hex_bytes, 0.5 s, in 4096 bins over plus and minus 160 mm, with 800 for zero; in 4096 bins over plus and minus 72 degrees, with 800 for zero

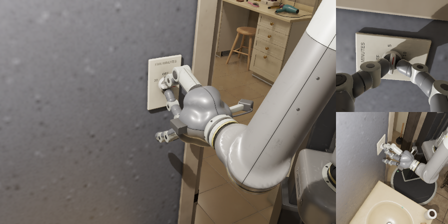R 23 310 647, -45 2 89, 6 100 1, 9, tips 0 -15 175, 30 112 167, 0 17 178, -30 112 167. Camera 1560, 2 49 87, 100 -5 0

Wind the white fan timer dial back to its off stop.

8058037FA7FF7FD217FFF800800800800800800800800800800800800
